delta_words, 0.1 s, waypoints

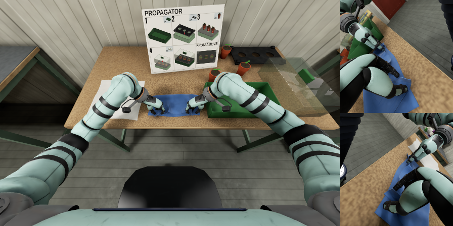R 111 482 276, 0 100 -3, -100 0 -1, 17, tips 13 19 105, 13 60 105, 6 37 59. L -63 481 272, 0 100 -3, -100 0 -1, 10, tips 13 -27 105, 13 -62 105, 5 -37 59. Base. Head 0 50. Camera 495, 0 87 49, 100 0 0

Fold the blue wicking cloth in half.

R right 3 down 1 away 1 cw 1 open 14t500491499i500512500m500499503 L left 5 down 1 away 1 tipaway 0 open 27t500525497i500492500m500500503 B500501500
